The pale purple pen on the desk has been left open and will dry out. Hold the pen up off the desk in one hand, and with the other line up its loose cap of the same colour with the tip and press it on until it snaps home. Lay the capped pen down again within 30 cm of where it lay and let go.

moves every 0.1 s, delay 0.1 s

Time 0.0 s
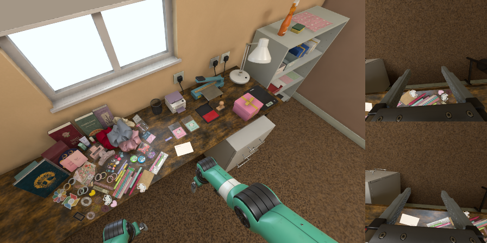C555 R523714306500600500416500446080e543610268 L453714256500600500416500446080e465605221

hold
R500498507502499500500e499495504 L495498505502501502500
R499496518506497500500e500498502 L486496513505503504500
R499490535512495501500e504504498 L473491524508505508500
R499485549517493501500e505504499 L462486533512508512500
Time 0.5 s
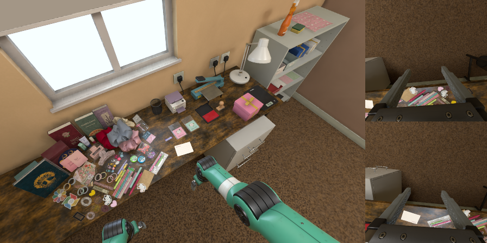C555 R522713312499600507418504443080e544610268 L448713260495600505414499448080e465605221

R499478561522491501500 L454479542515510516500
R497472570525490500500 L447472549517512518500
R497465572527489499500 L445466550517512520500
R497459573527488499500 L445461550517513521500
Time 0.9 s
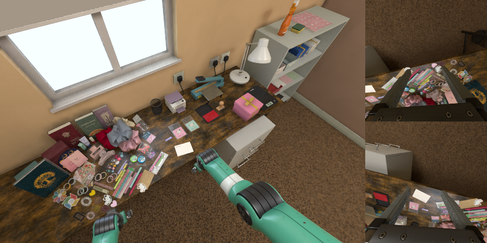C555 R522703336496593535425521437080e545609270 L430704277477594526409489460080e461603221

R497455569528488498500 L447455549517513522500
R496450567528488498500 L450451547516513523500
R496452557526489497500 L456451541514512522500e496507492
R497455547522490497500 L464456533512511519500e499515488
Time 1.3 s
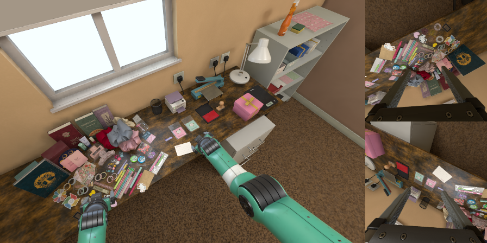C555 R521686360491576564436545438080e546606273 L411687294459577549409471471080e458602220

R497460538519491497500 L471460526510509517500e497509491
R497457537519491496500 L472457526510509518500e495501497
R494446541523489495500 L470447529511511521500e492496499
R493435542526487494500 L468437531512513525500
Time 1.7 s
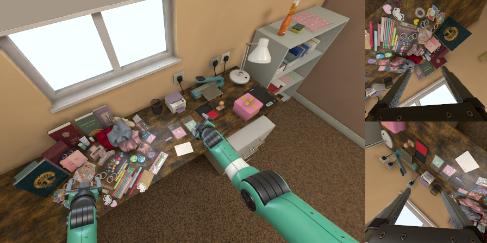C555 R519669375485558580446563444080e548604275 L400670304451559564415453477080e456603218

R492429540528486493500 L469429530512514527500
R493433533526488492500 L475434525511513526500
R493448522521490493500 L484448517508510520500
R495462514515493495500 L490462511506507515500
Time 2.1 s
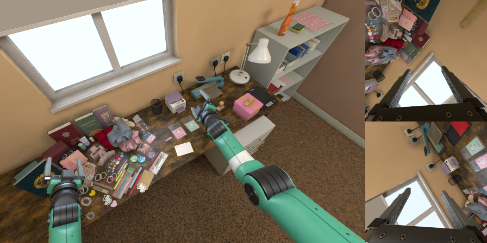C555 R516645388476533591461583460080e550603277 L391647314448533578430431483080e452600218

R496469509512494496500 L494469508505505512500
R496471509512495496500 L494472507504505512500
R495468508513494496500 L494469507504506513500
R493455509517491493500 L494456509505508518500e494502496
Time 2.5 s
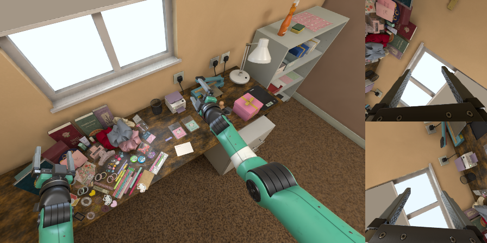C555 R515634391470520593469590471080e551601278 L388635317449521584440421483080e451599218

R490441509523488490500 L495441510506511525500e492500495
R487431505528486487500 L499432510506513531500e491500494
R484427499530484484500 L503427507506515535500
R482429492531484482500 L509429504505515537500
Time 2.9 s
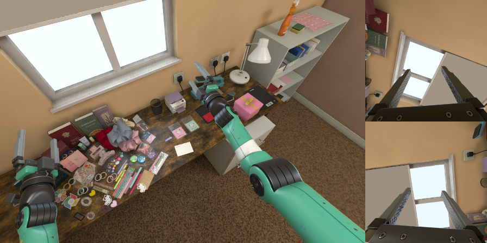C555 R510610393456495590486599499080e553599280 L387612321460498592470406484080e447598216

R482433487531483481500 L513433500504515538500
R482441480531483480500 L517442496503514539500
R483448476531483479500 L520449493501514539500
R484459472530484477500 L522459490499514539500
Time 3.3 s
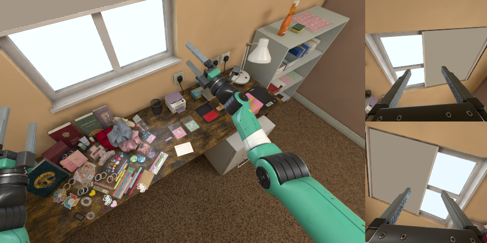C555 R503587387435477572508593537080e557596283 L393589320483480597515403483080e442596214

R486467469529484476500 L523467488498513539500
R489477467527484475500 L522477485496513539500
R492485467526484474500 L520484482494512538500
R496494467525484473500 L516493479491512538500
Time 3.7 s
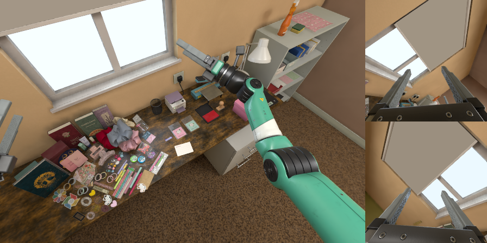C555 R499578376415480549524568569080e561593286 L401580315509483598557420481080e438594211

R501502468524484471500 L512501477490511538500
R508510469522484470500 L507509473488511538500
R514517471520484468500 L502515469485510537500
R523523473517485467500 L494521463482509536500
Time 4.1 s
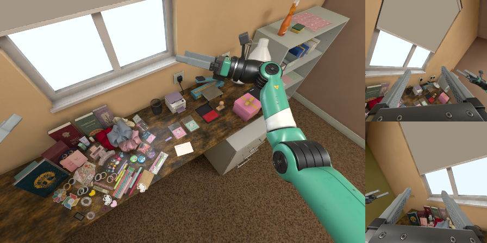C555 R501580364404504528528534590080e565589288 L404582305525507597586453481080e433592207

R530527475515485466500 L488525459480508535500
R538529478513487467500 L482526455479507531500
R543527480510488468500 L479525453479506528500
R541522484506491473500 L479520457481504522500
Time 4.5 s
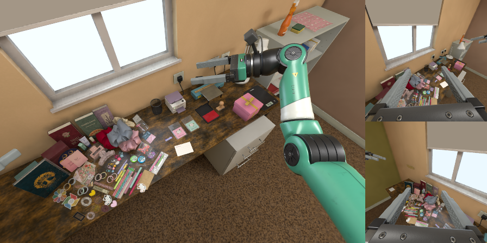C555 R514591356410540516521507598080e571585290 L398591289523541588597487481080e428590203

R535517488503493479500 L482515464484503517500
R522511492502495486500 L488509477489501510500
R511505496
R503501499500499498500
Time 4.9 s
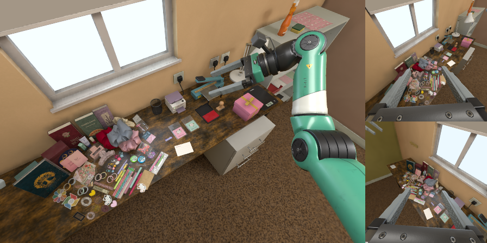C555 R524595352419557512515500599080e573583290 L393595279517557580598500480080e426588201

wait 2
L500500500
hold
L500501500
R500502500 L500502500
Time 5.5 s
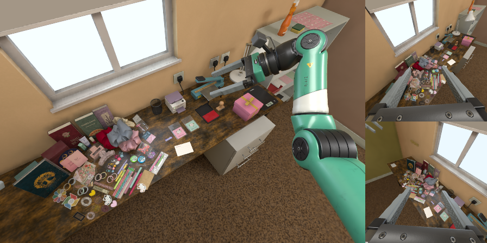C555 R524595352419557512515500599080e573583290 L393595279517558580598500480080e426588201

R500505500e500506500 L500505500e500506500
R500510500e500510500 L500509500e500510500
R500513500e500514500 L501513500e500514500
R500516500e500517500 L500516500e500516500
